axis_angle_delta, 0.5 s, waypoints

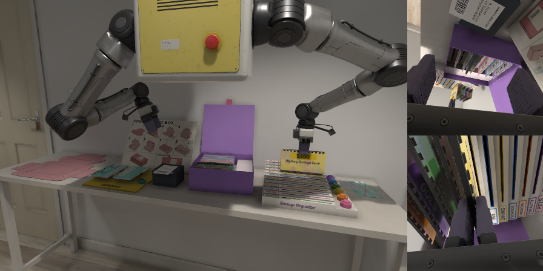R 397 -361 983, 0 0 -100, -100 2 0, 8. L 290 291 1073, 9 -38 -92, 97 24 0, 94. Base. Camera -679 -203 1253, 95 26 -20, 26 -96 0

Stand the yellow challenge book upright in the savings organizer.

right position: 0.0 0.0 -0.8; rotation: -0.41 -0.18 0.89 0.2; gripper: 0.0
left position: 0.0 -0.1 0.0
base: 0.0 0.0 0.0
